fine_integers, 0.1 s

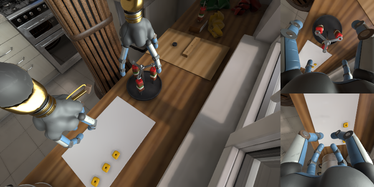R 624 -409 190, 0 0 -100, 73 -68 0, 42, tips 0 -31 179, 30 0 179, 0 31 179, -31 0 179. L 547 -42 220, 0 0 -100, -8 100 0, 195, tips 0 107 179, 108 0 179, 0 -108 179, -108 0 179. Camera 904 -294 637, -44 26 -86, 66 74 -11
62432,-40851,18952,-28790,-12506,-19,4163,0,-3053,17885,3033,-41,17885,-11,3070,17908,-3082,-6,17882,54731,-4201,21989,-1226,31388,-23,19540,0,10746,17887,10840,-10,17889,10,-10819,17919,-10826,15,17867

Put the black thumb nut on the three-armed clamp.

62419,-40848,18963,-28809,-12513,-8,4157,0,-3069,17889,3024,-41,17845,-11,3057,17911,-3093,-6,17878,54226,-1873,21915,-2459,31324,-3,17434,0,9586,17868,9640,-10,17890,10,-9719,17919,-9626,15,17867
